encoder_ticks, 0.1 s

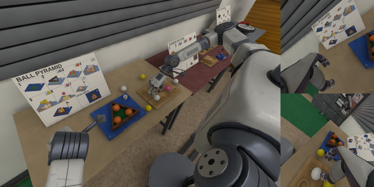R joints 86 64 -116 116 101 -31 -40, 418 -181 83, 1 3 -100, 20 98 3, 46, tips 15 16 125, 24 77 126, 6 78 126, -10 40 66, -21 39 60. L joints 25 80 -30 128 53 -65 48, 470 340 193, 0 0 -100, -100 0 0, 50, tips 15 -14 124, 23 -79 125, 6 -79 125, -10 -40 66, -21 -39 60. Torso joints 726. Base. Camera 189 355 691, 37 -56 -74, -80 -60 6
3026,2771,730,3373,3193,1700,1589,46,15,16,125,24,77,126,6,78,126,-10,40,66,-21,39,60,2333,2955,1707,3502,2656,1307,2590,50,15,-14,124,23,-79,125,6,-79,125,-10,-40,66,-21,-39,60,726,0,0,2048

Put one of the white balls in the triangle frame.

3008,2785,724,3359,3189,1692,1563,47,15,16,125,24,77,126,6,78,126,-10,40,65,-21,39,59,2333,2954,1707,3501,2656,1306,2589,50,16,-13,124,23,-79,126,6,-79,125,-10,-40,66,-21,-39,60,725,0,0,2048
